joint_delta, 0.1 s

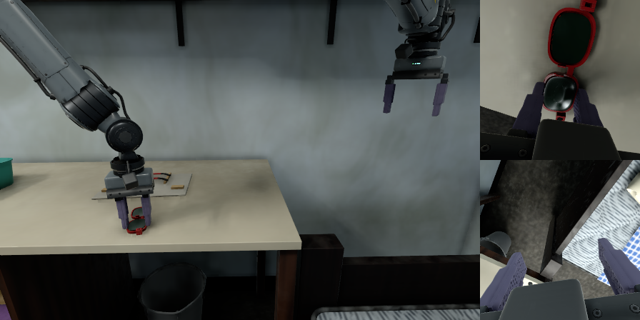R joints 24 -1 -2 68 1 -92 1, 567 -228 261, 0 0 -100, 0 -100 0, 94. L joints -44 8 -23 82 13 -38 74, 1 170 18, 0 -1 -100, 87 -49 0, 40. Torso joints 705. Base. Camera -181 -375 323, 67 69 -29, 71 -70 -1

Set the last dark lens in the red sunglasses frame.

L499500500501500500500513
